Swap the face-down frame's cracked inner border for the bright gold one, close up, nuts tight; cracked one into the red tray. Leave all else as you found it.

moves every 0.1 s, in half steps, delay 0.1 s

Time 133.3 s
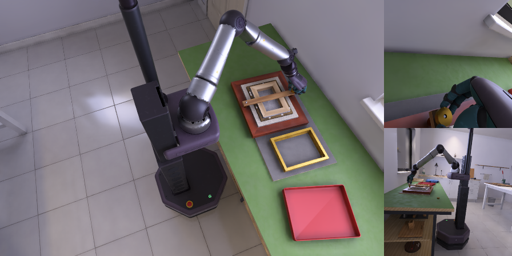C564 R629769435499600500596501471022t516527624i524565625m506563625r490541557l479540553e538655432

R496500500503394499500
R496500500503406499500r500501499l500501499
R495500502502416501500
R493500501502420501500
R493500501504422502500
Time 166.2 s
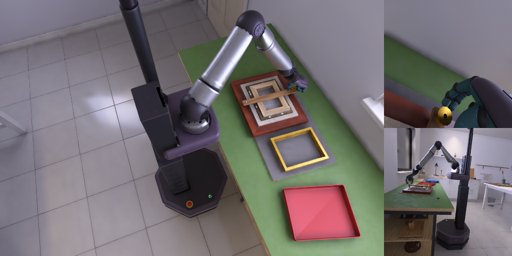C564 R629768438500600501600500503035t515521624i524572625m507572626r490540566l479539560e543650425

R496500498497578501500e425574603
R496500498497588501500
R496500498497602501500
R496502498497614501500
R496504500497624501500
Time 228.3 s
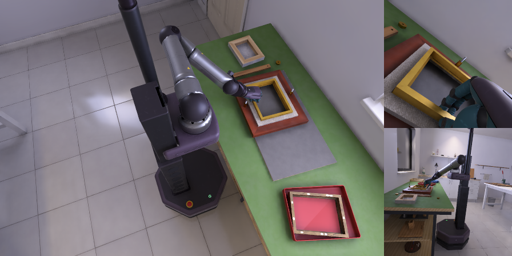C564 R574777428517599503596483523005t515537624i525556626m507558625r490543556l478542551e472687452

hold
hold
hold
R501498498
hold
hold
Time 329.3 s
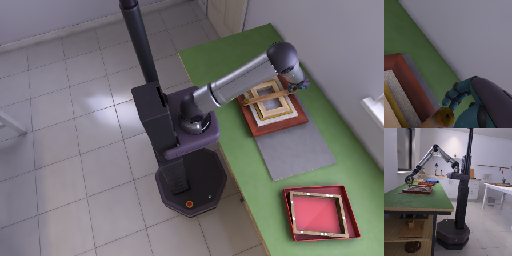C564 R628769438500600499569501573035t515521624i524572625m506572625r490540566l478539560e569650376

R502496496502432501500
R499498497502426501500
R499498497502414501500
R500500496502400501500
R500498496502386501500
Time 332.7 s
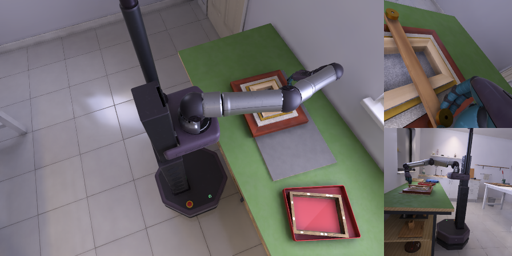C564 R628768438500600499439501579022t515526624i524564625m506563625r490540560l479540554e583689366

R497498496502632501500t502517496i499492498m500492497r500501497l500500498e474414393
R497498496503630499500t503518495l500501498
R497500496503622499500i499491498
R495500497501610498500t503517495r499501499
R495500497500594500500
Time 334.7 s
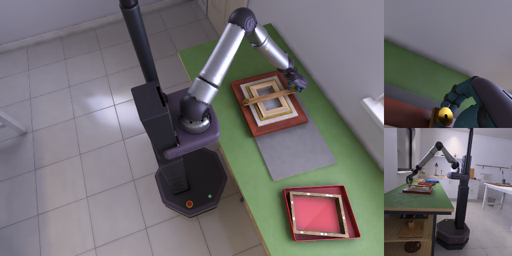C564 R629768438500600501600500493022t517527624i523565625m506564625r490543556l478542551e537655434

R496498500498570499500t499515496m500492497
R496498500498584499500
R496498500497600501500
R497498501497616501500t498516495i499489497
R497500501497626501500
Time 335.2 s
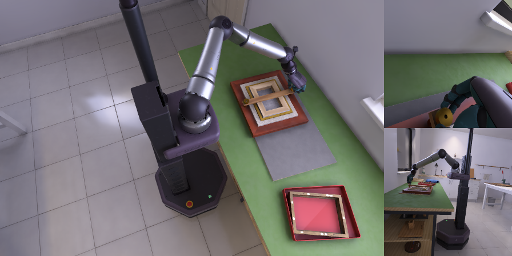C564 R629768438499600501575501433022t516527624i524564625m506564625r490543556l478542550e525681450

R496500500498630499500
R496500498500630500500
R496500498499628502500
R496500498501622503500
R496498498501598503500
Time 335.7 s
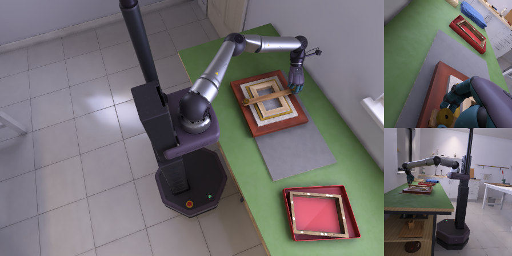C564 R629769438501600500489500401022t514527624i524563625m507564625r490543556l478542550e546696441

R496498498501558503500
Rt503516496i498491497m499491497
hold
hold
hold
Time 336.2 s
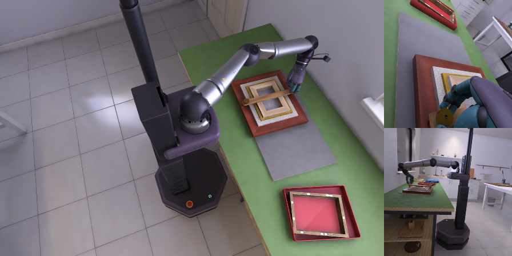C564 R628768438500600499464499407022t516526624i524563625m506563625r490543556l478542550e555699434

R498498499503494499500t500509498i499495499m500496499
R498498499503484499500t499500500i501500500m501500500
R497498501503452499500t500498500i500502500m500502500e444488548
R498500499502418501500t499496500i500504500m500504500
R498498499501390498500t500496500i499504500m500505500
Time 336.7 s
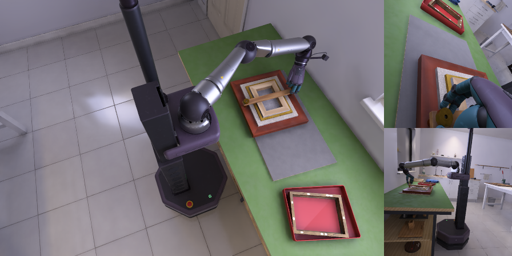C564 R628769438500600500486500401027t516524624i525567625m506566625r490543556l478542550e547696440

R499496497501374498500t500498500i500503500
R497494496501366498500e381444554
R497494496499366497500i500502500m500502500r500500501l500500501
R498496495499370497500m500502500r500499504l500499503
R497496496499376497500m500502500
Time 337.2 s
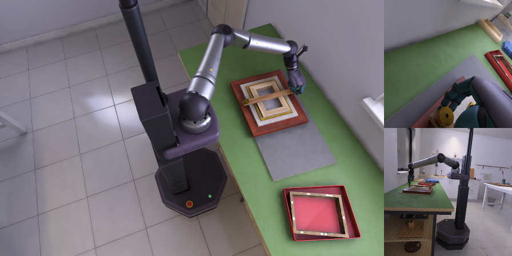C564 R628769438499600501572502431033t515522624i524570625m506570625r490542557l478542552e525683450

R497498496499392497500i499501500r501497504l501498505
R497498496500408496500r500499505l500500503
R496498498500422496500r500499505l500500503
R496496498501432498500r500501503l500500502
R497496501501440498500r500500502
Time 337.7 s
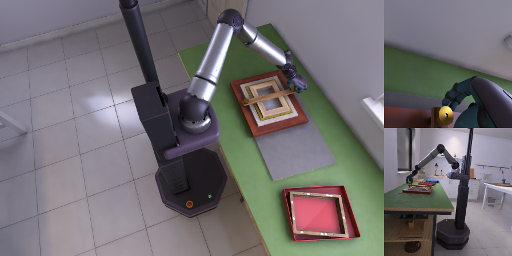C564 R628769438499600500600501492034t515522624i523571625m506571625r490540564l478540557e536657436

R498494499501444498500r500500502l500500501
R498494499503444499500l500500501
R498494499503446499500
R500494500503446499500
R500496500503446499500
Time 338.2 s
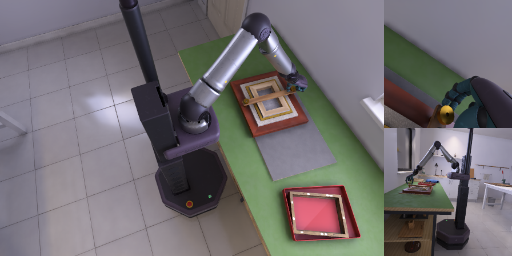C564 R628769438500600499595501532034t515522624i523571625m506572625r490540566l478540558e554646409

R500496500502444501500l501499501
R499496497502444501500
R499496497502444501500
R499498497502444501500
R501498498502442501500
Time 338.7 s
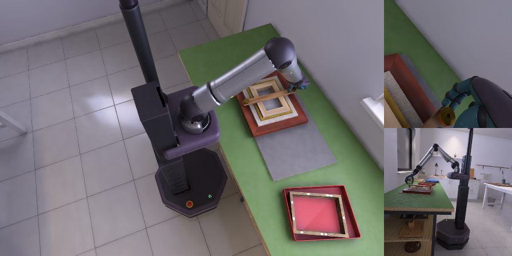C564 R628769438500600499573501568034t515522624i523571625m506572625r490540566l479539559e567648381

R499498497504440502500
R500498496504436502500
R500498496502430501500
R500498496502418501500
R499498497502406501500
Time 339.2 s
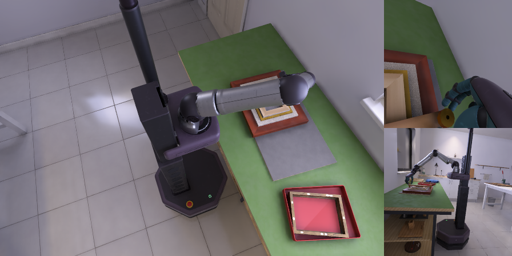C564 R628768438500600499531501595034t515522624i523571625m506572625r490540566l479539559e576665357

R499498497502390501500
R499500497502378501500
R497500496502370501500
R496502498501366503500
R494500499501370503500
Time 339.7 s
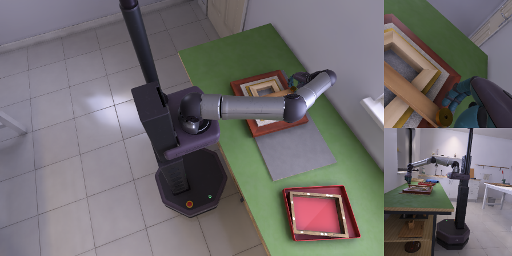C564 R629768438501600500446501584034t515522624i523571625m506572625r490540566l479539559e583688362

R493500501501382503500
R493498501499418502500
hold
hold
hold
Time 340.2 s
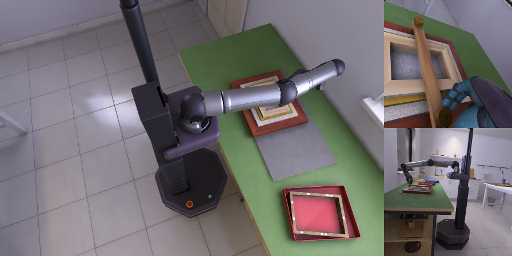C564 R628768438500600501410500543034t515522624i523571625m506572625r490540566l479539559e583697383

hold
hold
hold
R496498498t500504500i500495500m500495500
hold
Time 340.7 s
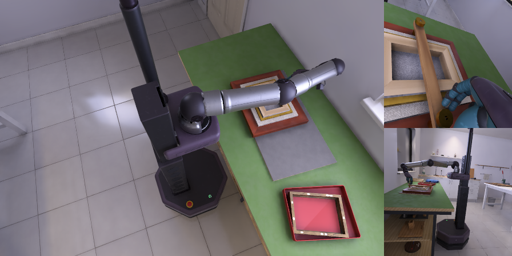C564 R628768438500600500410500543033t515523624i523570625m506571625r490540566l479539559e583697384

Rt500504500i500495500m500495500
Rt500499500i500495500m500495500
Ri500495500m500495500
Ri500495500m500495500
Rt500502500i500499500m500499500
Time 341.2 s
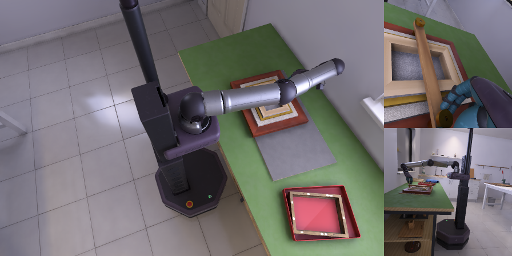C564 R628768438500600500410500543026t515522624i524563626m506563626r490540566l479539559e583697383

Rt500509499i500498499m500498499r500500499l500500499
Rt501517496i499495498m500495497r500500497l500500497
Rt501520495i499491497m499491496l501500497
R496498498500506500500t502518495r500500497
R498498499500542500500t502518495i498490497m500490496r500500497l501501498
R498498499500582500500l500500498
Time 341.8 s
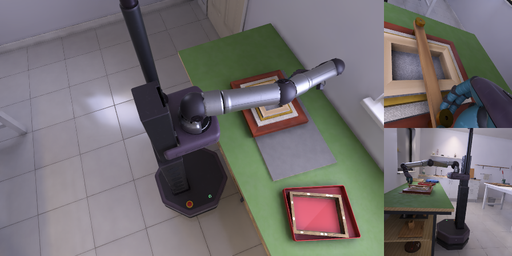C564 R628768438500600500411500545022t515526624i524562625m506563625r490540563l479539556e583696381

R497498496500614500500r500500497l500500498e501442352
R497498496500628500500r500500497l500500498
R497498496502632501500
R497498496503632499500i499491497r500501497l500501498
R496498496503626499500
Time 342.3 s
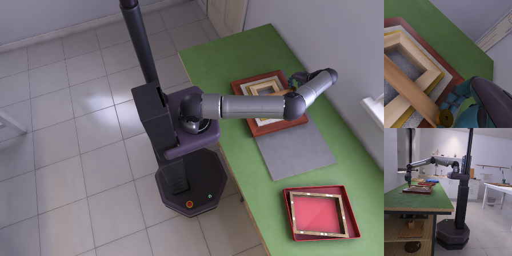C564 R628768438500600499474501597022t515525624i523562625m507563625r490540559l479540553e581680354

R496500496500616500500
R496500496500602500500t503518495m499490496r499501499l500501499
R496500496500588500500
R496500496501578498500
R498500495498570499500t504517496m499488496r500501499
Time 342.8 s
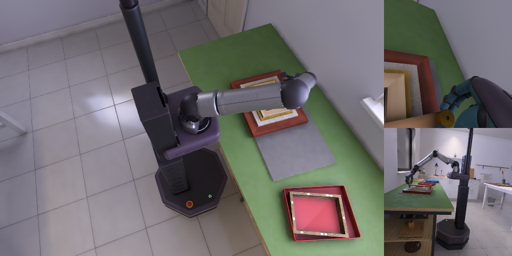C564 R628768439499600500550500586021t514527624i524562625m506565625r490541557l478541551e573656365

R498500495498564499500
R496500494498560499500
R496500494498558499500
R496500494498558499500t502515496i498490497m500486495r500501499
R496500494497558501500
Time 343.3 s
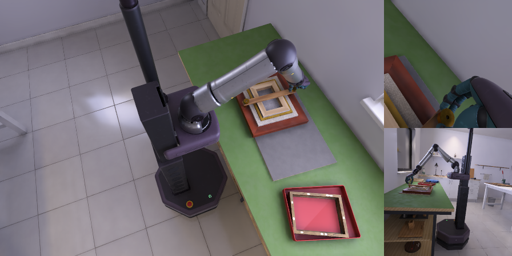C564 R628768439500600501584500555021t516528624i524563625m506565626r490542556l478541551e562645393

R496502494497556501500
R496502494497554501500
R496502494497554501500
R495500493497554501500t499514496
R494500495497554501500
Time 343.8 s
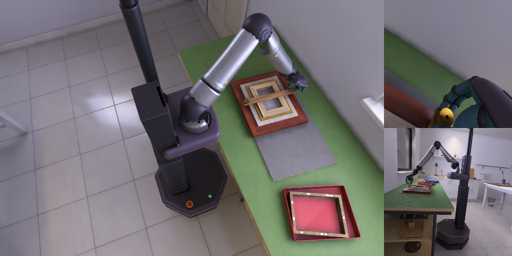C564 R628768438500600501599500516021t518528624i524563625m506565626r490543556l478541551e546649422

R494500495497554501500
R494500495497558501500
R494500495497564501500t497515496m500487495
R493500496497574501500
R495500497497592501500
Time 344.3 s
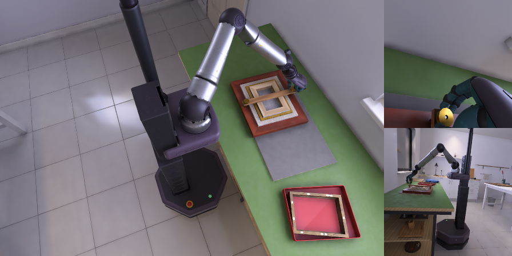C564 R629768438500600501596501473021t518527624i524563625m507564626r490543556l478541551e528666444

R495500497497608501500
R492500498497622501500
R492500498497630501500
R492500498496632503500
R492500498496632503500
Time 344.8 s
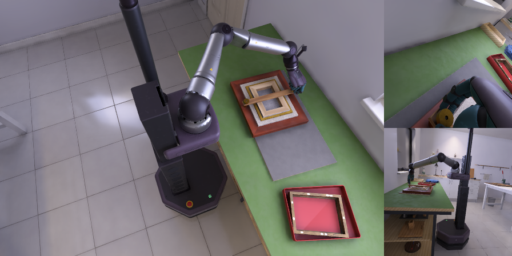C564 R629768438501600501544501410021t517527624i524562625m507564626r490543556l478541551e532690448

R492500498498626504500t497516495i498491497m499488495e635558425
R491500500499614502500
R491500500501576503500
R491500500501538503500
hold
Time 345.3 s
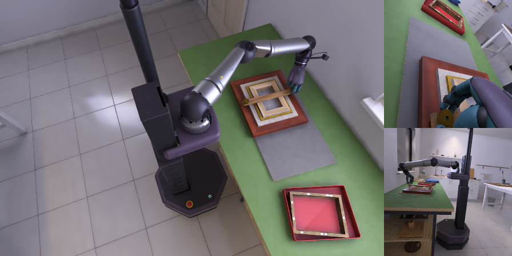C564 R629769437501600500467500406021t515526624i524561625m507563625r490543556l478541551e554699435

hold
R492500503501500503500
hold
hold
hold
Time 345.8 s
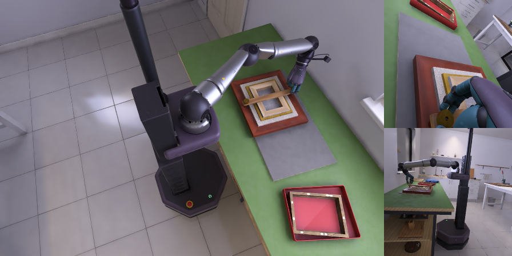C564 R629769437501600500463500407022t515525624i524561625m507563625r490543556l478541551e555699434

R497498496500500500500
hold
Rt499518495i499493498m499490496
hold
R497498496500500500500
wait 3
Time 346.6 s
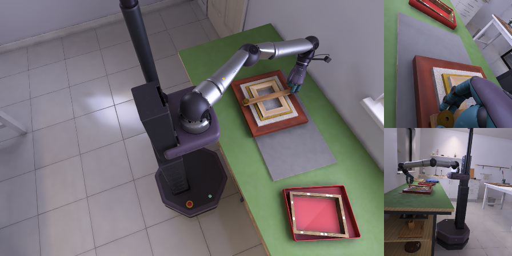C564 R629768437501600499462500407021t515525624i524560625m506563625r490543556l478541551e555699434

hold
R495498502501492503500t500510498i499497499m500495498
R491500504501480503500t501500500i500501500m500499500
R491500504501448503500t500498500i500502500m500502500
R493500505502416501500t499496500i500504500m500504500
R494498504502388501500t498495500i500509500m500509500r500499502l500499501
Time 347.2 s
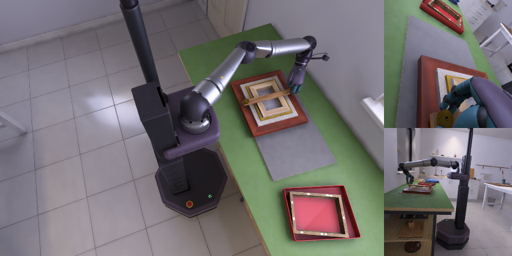C564 R628769438500600500485500401027t515523625i524564625m506565625r490543556l478541551e547696440

R496496500500374500500t499497500i499510500r500497503l501497503e365456571
R496496498499368497500t500501500i499508500m500504500r500498506l501498505
R497496496499366497500t500502500i500502500r500499504l500499503
R496496498499368497500i500499500l500500502
R496496498497376496500r500500502l500501503
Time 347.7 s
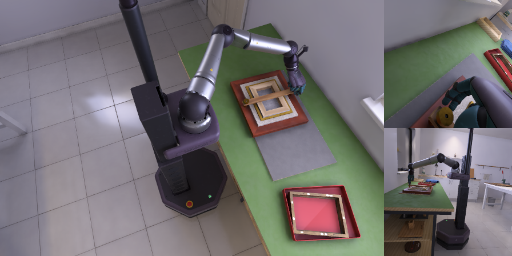C564 R628769438498600502571502430036t515521625i524573625m506572625r490540561l478539555e525682450

R496496498497392496500
R496498498497408496500r500500502l501500503
R496498498499424497500r500500502
R496496500501434498500r500500502
R496496500501440498500r500500502l500500501
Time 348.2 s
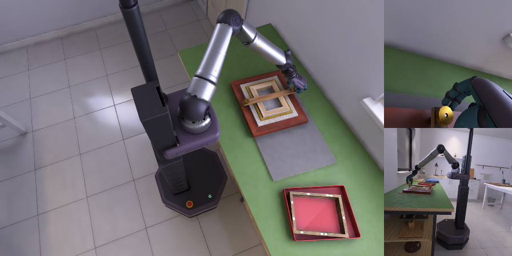C564 R628769438499600500599501489035t515522625i524572625m506572625r490540564l479539559e535658437

R498496499501444498500
R500496500501446498500r500500501
R500496500503446499500
R498496499503446499500
R498496499502446501500
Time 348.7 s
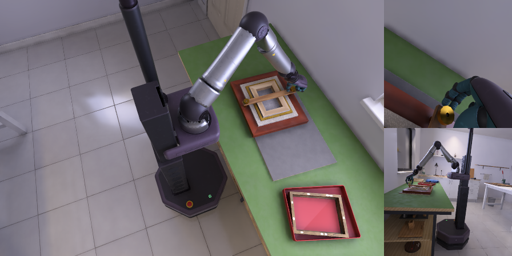C564 R628769438500600500596501529035t515522625i524572625m506572625r490540566l479539560e553646411

R498496499502446501500
R500496500502444501500
R499496497503442499500
R499498497503440499500
R501496498503438499500
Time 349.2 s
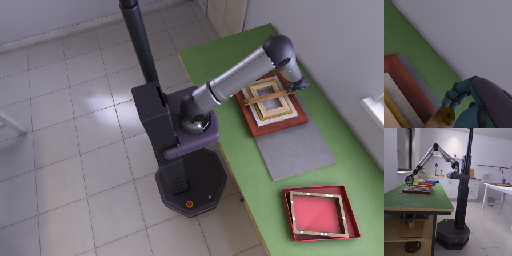C564 R628769438500600499576501566035t515522625i524572625m506572625r490540566l479539560e567648382

R501498498502436501500
R501498498502432501500
R499498497502426501500
R499498497502414501500
R500498496502402501500
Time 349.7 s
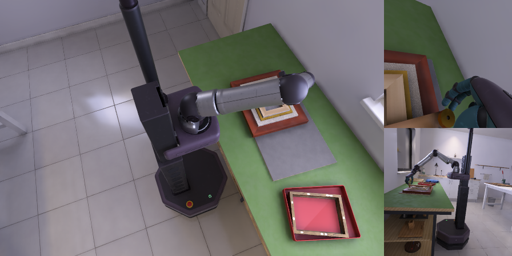C564 R628769438500600499532501595035t515522625i524572625m506572625r490540566l479539560e576665357

R500498496502388501500
R500498496502378501500
R497500496502372501500
R496502498502368501500
R496502500501370503500
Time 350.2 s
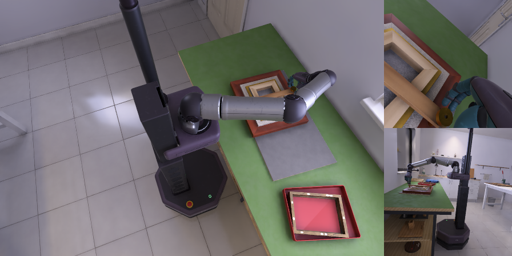C564 R629768438501600500447501585035t515522625i524572625m506572625r490540566l479539560e583688362

R493500501499380502500
R493498501498416504500
hold
R494498499
hold
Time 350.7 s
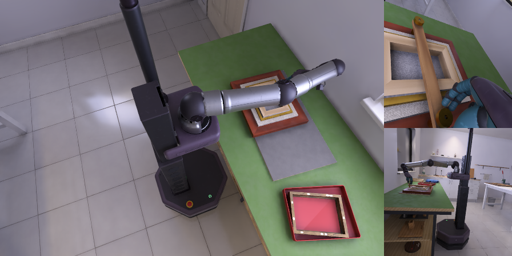C564 R628768438500600500410499543035t515522625i524572625m506572625r490540566l479539560e583697383

hold
hold
hold
Rt500506500i500496500m500495500
hold
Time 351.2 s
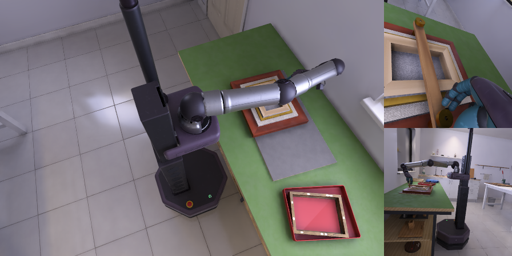C564 R628769438500600500410500543033t515523625i524571625m506571625r490540566l479539560e583697384

Ri500496500m500495500
Rt500500499i500496500m500495500
Ri500496500m500495500
Ri500496500m500495500
Ri500496500m500500499
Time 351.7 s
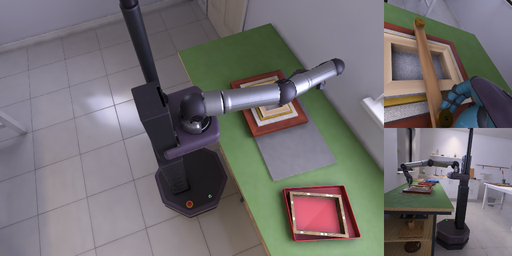C564 R628769438499600500410500543026t515523624i524564625m506564626r490540566l479539560e583697384

Ri500496500
Rt500501500i500495500
Rt500505499i500498499m500496499
Rt501512498i499495498m500493498r500500498l500500498
Rt502519496i498493497m500491497r500500497l501500497
R499498497501506498500t501519495i498492497
R499498497501540498500i498491497m499490497r500500497l501501497
R499498497500582500500r500500497
